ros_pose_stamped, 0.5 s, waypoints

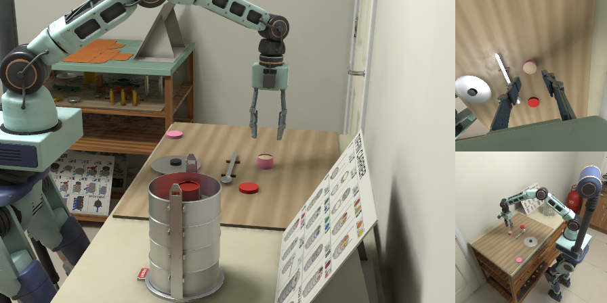R 603 224 967, -1 -7 -100, 100 3 -1, 56. Base. Camera 748 -1457 1552, -14 92 -36, 99 16 2
pose: {position: {x: 0.6034, y: 0.2238, z: 0.9672}, orientation: {x: 0.697, y: 0.716, z: -0.028, w: 0.022}}
gripper: {position: 0.0559}
base: {forward: 0.0000, left: 0.0000, turn_left: 0.000}

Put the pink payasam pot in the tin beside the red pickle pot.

pose: {position: {x: 0.6023, y: 0.2254, z: 0.9008}, orientation: {x: 0.697, y: 0.716, z: -0.028, w: 0.022}}
base: {forward: -0.0001, left: 0.0000, turn_left: 0.000}
